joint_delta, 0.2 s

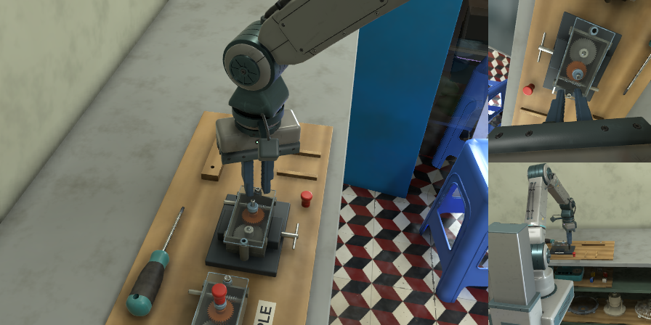R joints -12 36 -14 99 12 47 50, 587 13 893, 0 0 -100, 85 53 0, 15. Torso joints 492. Camera 414 541 1438, 26 -70 -67, -94 -34 -1

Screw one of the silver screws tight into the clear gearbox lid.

R557493577500442496246501
